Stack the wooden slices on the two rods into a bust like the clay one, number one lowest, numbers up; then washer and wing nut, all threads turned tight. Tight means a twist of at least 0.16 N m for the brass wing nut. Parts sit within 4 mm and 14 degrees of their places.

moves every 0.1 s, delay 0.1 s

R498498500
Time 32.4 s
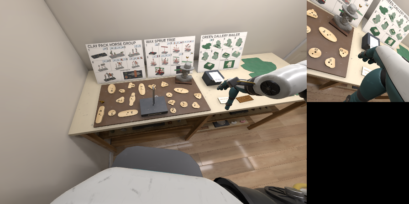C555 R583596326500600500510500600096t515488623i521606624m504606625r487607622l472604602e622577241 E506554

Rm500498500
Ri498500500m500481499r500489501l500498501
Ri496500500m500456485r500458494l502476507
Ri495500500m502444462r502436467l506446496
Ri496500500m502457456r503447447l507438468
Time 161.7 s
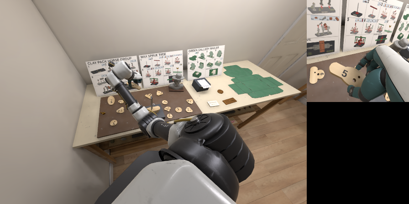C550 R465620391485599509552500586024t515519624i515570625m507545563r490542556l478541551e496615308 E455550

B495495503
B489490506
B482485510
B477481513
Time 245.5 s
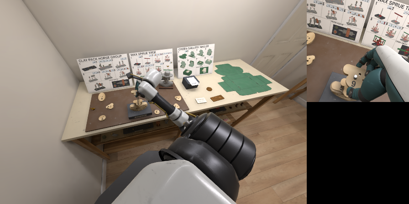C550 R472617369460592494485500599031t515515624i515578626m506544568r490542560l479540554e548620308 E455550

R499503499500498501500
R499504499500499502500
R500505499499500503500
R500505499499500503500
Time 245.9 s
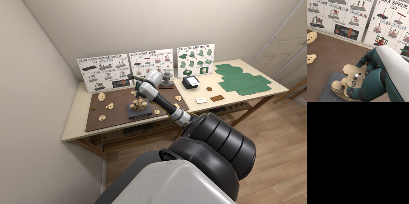C550 R472619369459591492482500598031t515515624i515578626m506544568r490542560l479540554e551619307 E455550

hold
hold
hold
R498509499t500507499i500493499
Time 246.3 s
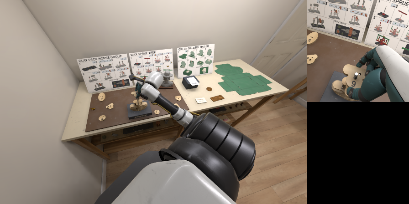C550 R472620369457590492482500598031t515515624i515578626m506544568r490542560l479540554e553618307 E455550

R498519499t501512498i501489498m500500499r500500499l500500499
R499528499500500501500t501513498i501488498m500500497r499500498l500501498
R499530499t501513498i501488498r499501497
R500531499m500500497l500501498
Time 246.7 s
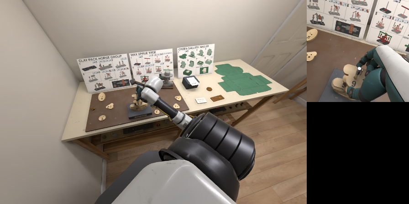C550 R472630369457590492482500598030t515516624i515578625m506544566r490542558l478541553e553622301 E455550

R499528499m500501498r500501498
R499522499m500501498
R499514499t500509499i501491499
R499506499t500503500i500497500m500499500
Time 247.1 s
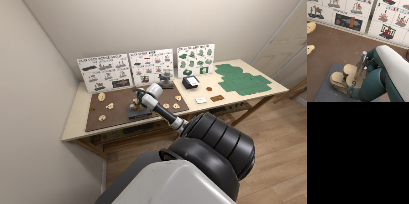C550 R472639369457590492482500598031t515516624i515578625m506545563r490543557l478541552e552624296 E455550

Rt500499500i500501500m500499501r500500501
Rt500497500i500503500
Rt500496500i500505500
R499499499
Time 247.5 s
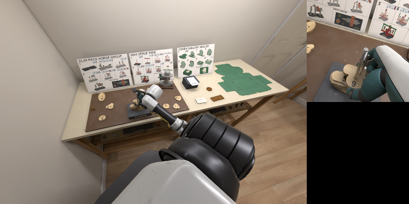C550 R472640369457590492482500598035t515513624i515581625m506544564r490543557l478541552e552625296 E455550

Rm500500502r500499501l500500501
Rm500500506r500500503l500499504
Rm500500506r500498506l500499503
Rm500500506r500499504l501498505
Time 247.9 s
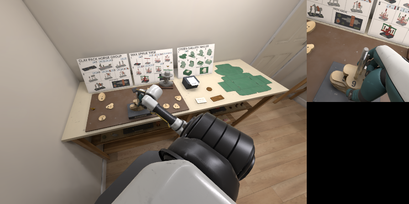C550 R472640369457590492482500598038t515511624i515583626m506544568r490542559l478541554e552625295 E455550

Rm500500505r500500503
Rr500500502l501499504
Rr500500502l500500502
Rl500500502
R503495500t500498500i500502500r500499501
